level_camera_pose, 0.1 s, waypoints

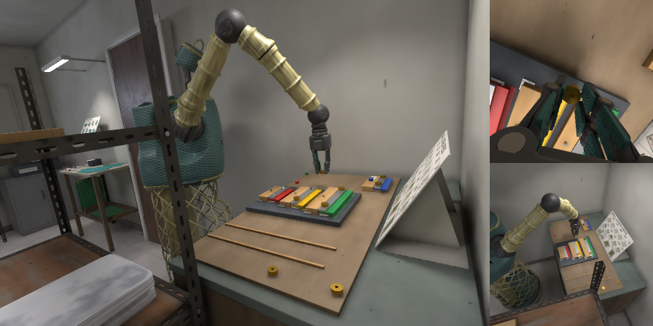R 304 273 1064, 2 100 1, 88 -1 -48, 23. Camera 404, -2 19 98, 99 12 0
R576568516502600501588499452023

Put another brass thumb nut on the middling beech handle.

R565570509500600500599500488000
